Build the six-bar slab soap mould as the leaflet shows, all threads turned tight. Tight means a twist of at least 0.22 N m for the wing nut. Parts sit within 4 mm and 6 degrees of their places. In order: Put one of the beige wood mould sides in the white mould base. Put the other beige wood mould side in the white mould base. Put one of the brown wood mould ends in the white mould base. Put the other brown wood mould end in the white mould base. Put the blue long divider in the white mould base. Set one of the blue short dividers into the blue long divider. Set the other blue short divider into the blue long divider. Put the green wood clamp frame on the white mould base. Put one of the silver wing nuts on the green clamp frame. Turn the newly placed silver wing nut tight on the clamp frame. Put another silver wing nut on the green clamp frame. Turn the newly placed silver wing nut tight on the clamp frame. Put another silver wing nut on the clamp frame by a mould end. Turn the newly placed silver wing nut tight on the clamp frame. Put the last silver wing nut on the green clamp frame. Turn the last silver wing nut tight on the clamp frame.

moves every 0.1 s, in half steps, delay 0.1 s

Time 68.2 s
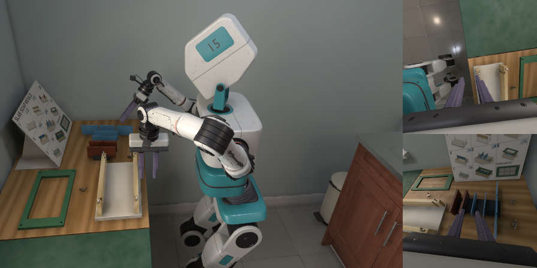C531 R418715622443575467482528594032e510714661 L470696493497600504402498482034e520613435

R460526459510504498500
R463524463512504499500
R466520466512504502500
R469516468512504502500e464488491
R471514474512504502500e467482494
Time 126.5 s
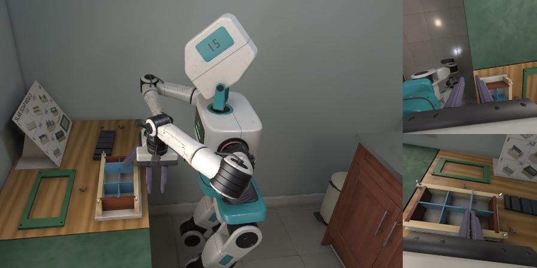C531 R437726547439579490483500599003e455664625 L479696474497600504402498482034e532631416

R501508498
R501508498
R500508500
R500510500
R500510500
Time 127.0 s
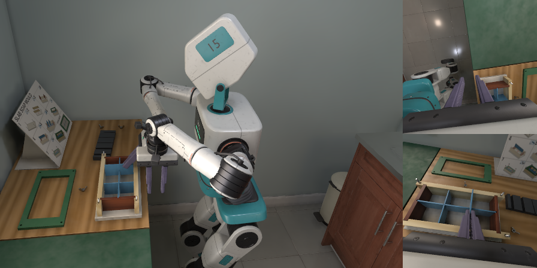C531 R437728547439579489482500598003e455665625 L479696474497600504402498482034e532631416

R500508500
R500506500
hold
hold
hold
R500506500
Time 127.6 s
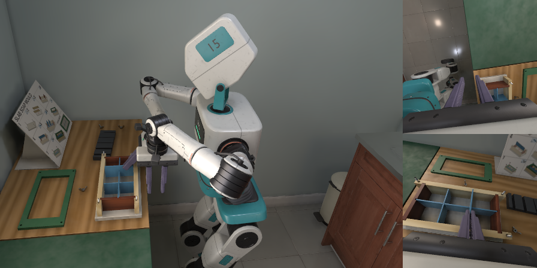C531 R437730547440579489482500598003e455667625 L479696474497600504402498482034e532631416

R500514500
R500520500
R500522500
R500516500
R500510500500500500515
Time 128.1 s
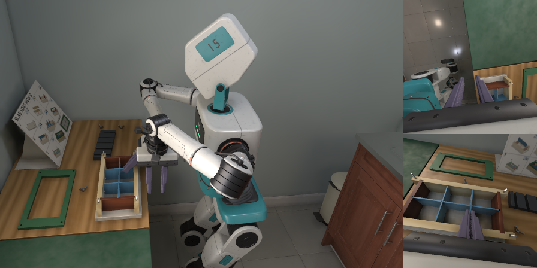C531 R437734547440579489482500598003e454669625 L479696474497600504402498482034e532631416

hold
R500502500
hold
hold
hold
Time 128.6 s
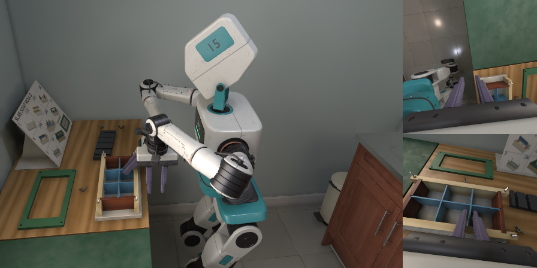C531 R437735547440579489482500598018e454670625 L479696474497600504402498482034e532631416

hold
hold
R500492500e499490502 L497492494496504498500
R500482500e499482502 L493482487492510498500
R500464500e501476503 L483472476485518499500e493488505
R500448500e503470504 L475466460478524500500e484480519
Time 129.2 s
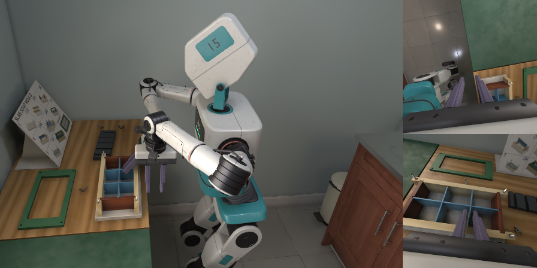C531 R437732547440579489482500598018e454668625 L478694472498600500401498488034e531629417

R500428500e504458505 L465462446471530499500e481474524
R500414500e506450505 L457460435466536500500e482474522
R500416500e508452506 L452466428464540504500e488484514
R498426499 L446472425465540507500e495492506
R498444499 L445478424465540511500e501502498
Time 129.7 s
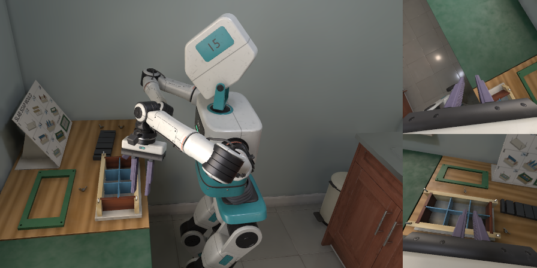C531 R437712547440579489482500598018e456657626 L467684456492596473402498521034e526624421

R500464500 L441484422464540513500e509510491
R499482502 L438488423466540514500e515518483
L437490425468540517500e522526475
L438496428469540520500e526548462
L439500430470540523500e529566457
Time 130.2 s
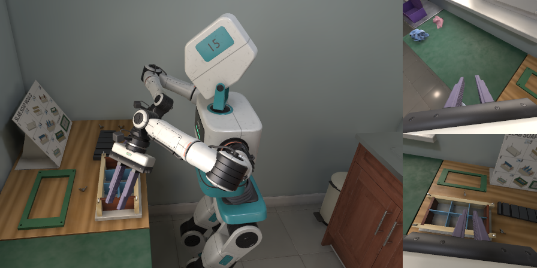C531 R437705547440579489482500598018e457652626 L451680435467582453417499556034e529628418

L445504440476536521500e533570458
L455504452481530519500e532568465
L468504466485522515500e526554475
L480506478490514511500
R500500500 L489502490
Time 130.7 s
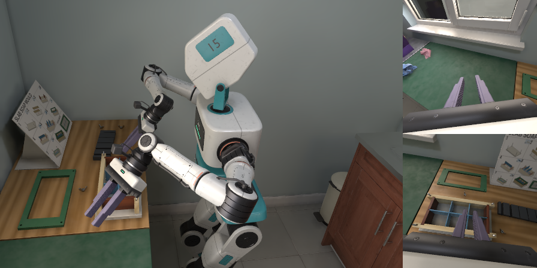C531 R437705547440579489482500598018e457652626 L439681421442565451435500576034e537644409

hold
hold
hold
B504500500
B517500500
B532500499
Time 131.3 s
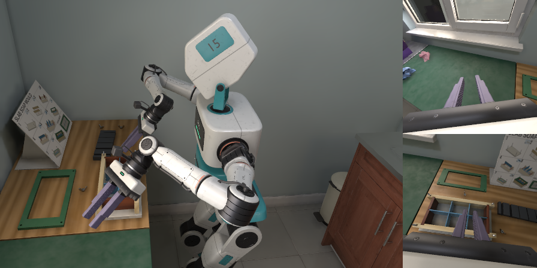C531 R437705547440579489482500598018e456652626 L438681421440564451437499577034e537646408

B542500499
B541500499
B531500500
B514500500
hold
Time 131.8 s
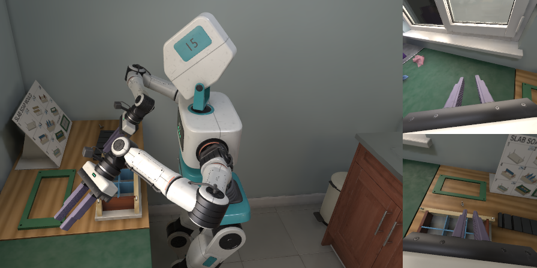C531 R417705544440579489483500598018e438652623 L418681418441564452437500577034e518646405

hold
L502500501
hold
hold
hold
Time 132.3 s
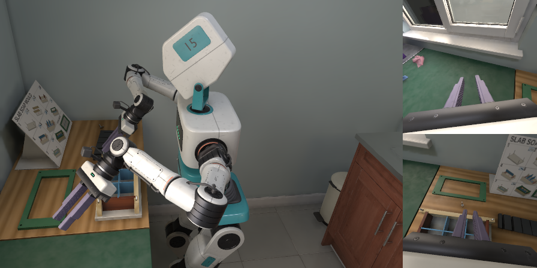C531 R418705544440579489483500598018e438652623 L418681418440564452437499577034e518646405

R500488500 L494496511500506500512
R500472500 L489494526500512500500
R500450500 L480492548500522500500
R500432500 L470490568500532500500
R500416500 L460492590500542500500
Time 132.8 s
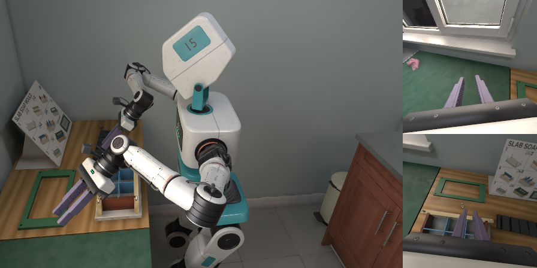C531 R418699544440579489483500598018e438649624 L416680424436564457444499583037e517645405

R500408500 L455496605500550500500e482484509
R500418500e519450498 L454504611500552500500e479484510
R500438500e525446504 L455508614502554501500e472488510
R500462500e519462503 L457516615502554501500e468494510
R500482500 L457522613500554500500e463496510
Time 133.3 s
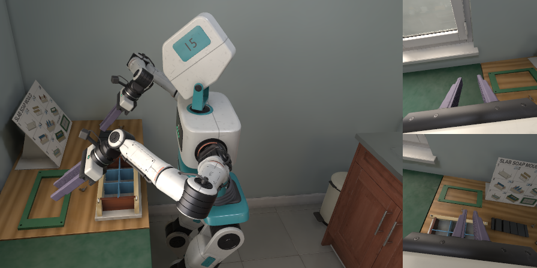C531 R418677544440579489482500598018e443637624 L404680451424564489485500599046e510641408

R498494499 L458530611500554500500e454500515
L459534610502554501500e451504517
R500500500 L463540607502554501500e448508518
L466546604502554501500e442516522
L469554599502554501500e435526525
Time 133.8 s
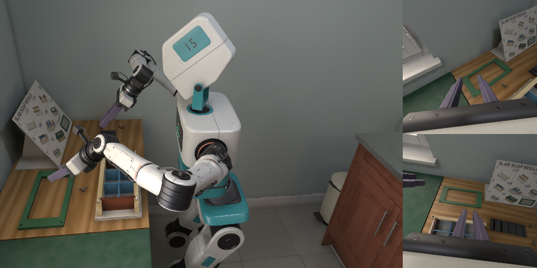C531 R418675544440579489483500598018e444635624 L393689481428565526534500594046e497641413

L470562593502554501500
L473570587501554503500
L477578580501554503500
L481584571500554500500
L486588562500552500500
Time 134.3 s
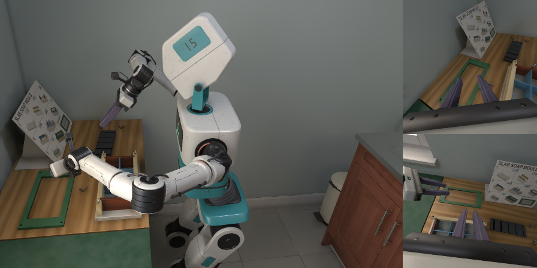C531 R418675544440579489483500598018e444635624 L385706506450564558576500565046e478654421

L491588552501548503500
L494584542501544503500
L495572531501538503500
L498558521500530500500
L500540513499520502500
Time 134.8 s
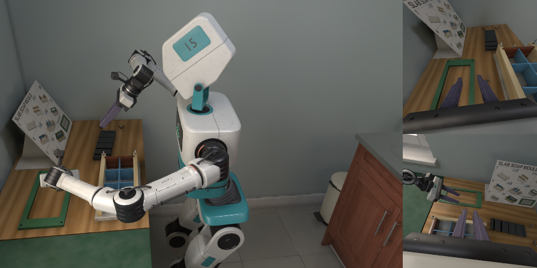C531 R418675544440579489483500598018e444635624 L383728519479564574596500527046e464677436

L500524509499512502500
L499512502
hold
hold
L500500500500500500500
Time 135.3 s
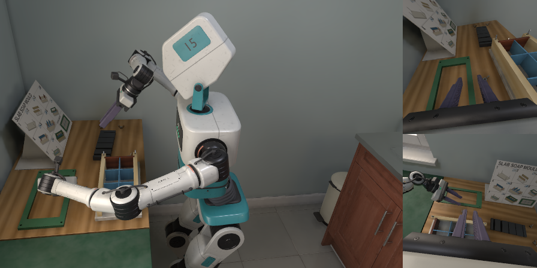C531 R418675544440579489483500598018e444635624 L383735521487564576599500517046e460681443

hold
L500502500
L498510499
L497518501
L496532503
L496542503
L497544501
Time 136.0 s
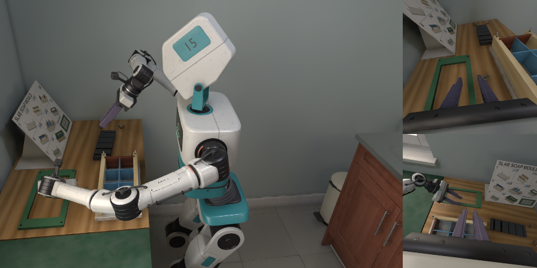C531 R418675544440579489483500598018e444635624 L382738521487564576599500516046e460684444

L497538501
L499526502
L499514502
hold
hold
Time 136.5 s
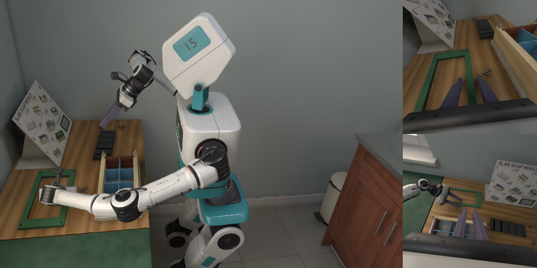C531 R418675544440579489483500598018e444635624 L382747522487564576599500516046e460688447

hold
L501500498500500500460
L501500498500500500460
L500500500500500500460
hold
L500500500500500500460
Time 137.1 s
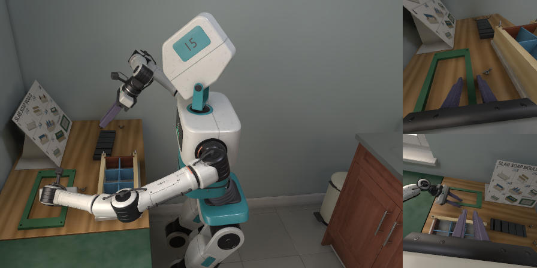C531 R418675544440579489483500598018e444635624 L382747522487564576599500516032e460688447

L500500500500500500479
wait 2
L500498500
L500492500
L500478500
L498458499
L502442501
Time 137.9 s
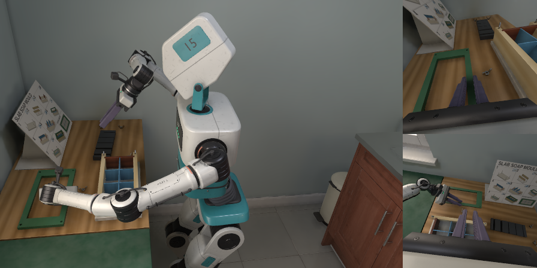C531 R418675544440579489483500598018e444635624 L382746522488564576599499517021e460687446

L510430503e505456473
L525426504
L542430506
L560442511
L578454515
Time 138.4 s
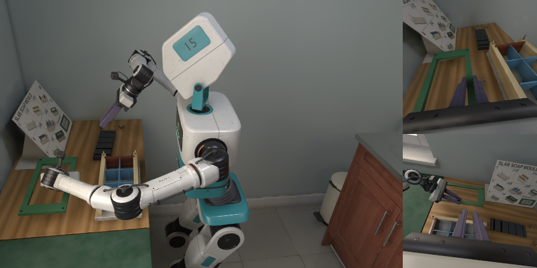C531 R418675544440579489483500598018e444635624 L387728523487565575599500517021e462677438

L590464517
L595470520
L597474521
L599476522e536468465
L599480522
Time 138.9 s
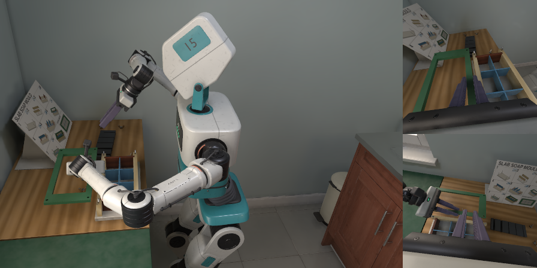C531 R418675544440579489482500598018e444635624 L411718528486564575598500517021e473669424

L598484524
L597488525
L596490527500500500500
L587498527
L574508527e503474504
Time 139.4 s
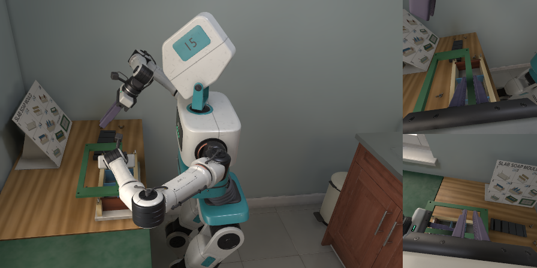C531 R418675544440579489483500598018e444635624 L437714534486564575598500518021e481661417

L553518523
L533522519
L516522513
R500500500 L506520505
L501514503
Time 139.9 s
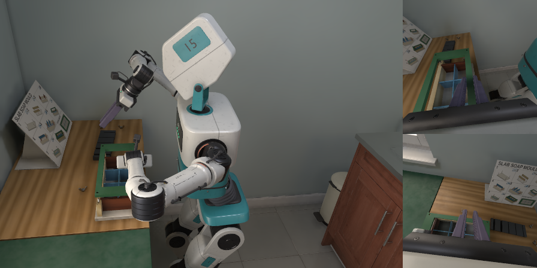C531 R418675544440579489483500598018e444635624 L450719540487564576598500517021e480657419

hold
L498502499
hold
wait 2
L499500497
L498502495501500503500
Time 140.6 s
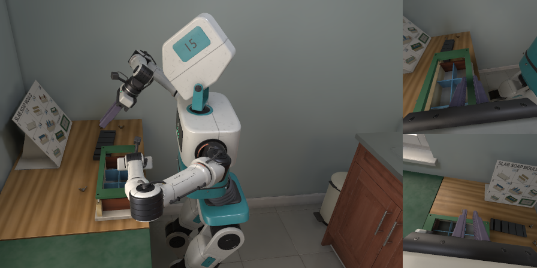C531 R418675544440579489483500598018e444635624 L450721540487564576599500517021e479658419

hold
hold
hold
L500500500
L500504500
L499508502500500500500
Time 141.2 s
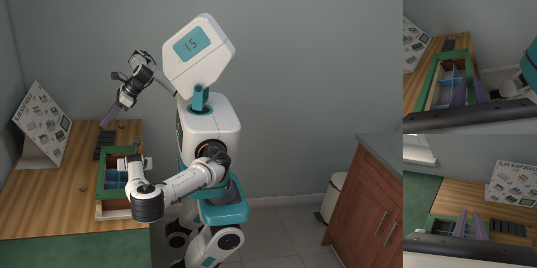C531 R418675544440579489483500598018e444635624 L450721540486564576598500517021e479659419

L499508502
L500508500
L501510498
L500510500
hold
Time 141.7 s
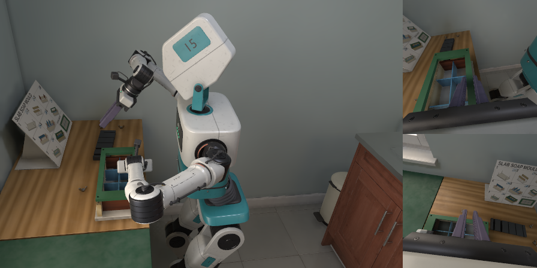C531 R418675544440579489483500598018e444635624 L450724540487564576599500517021e479660419

hold
hold
L501506498
L501514498
L500516500
L500514500498500499515
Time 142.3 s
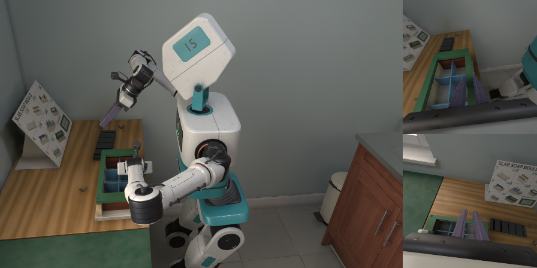C531 R418675544440579489483500598018e444635624 L450726540487564576598500517021e478661419

hold
hold
hold
hold
hold
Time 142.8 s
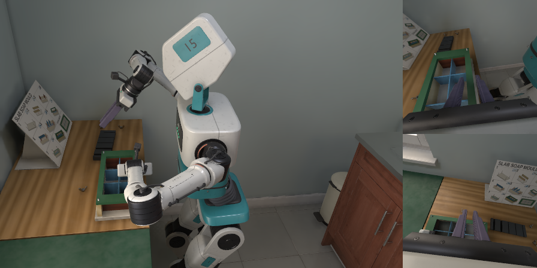C531 R418675544440579489483500598018e444635624 L450728540487564575598500517036e478662420

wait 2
R492496507499496502500 L500492500
R483490516499490502500 L500482500
R472486528500484504500 L500466500e506476497
R459486540499476506500 L500448500500500500516e510468494
R446488553495466509500 L500428500e514464494
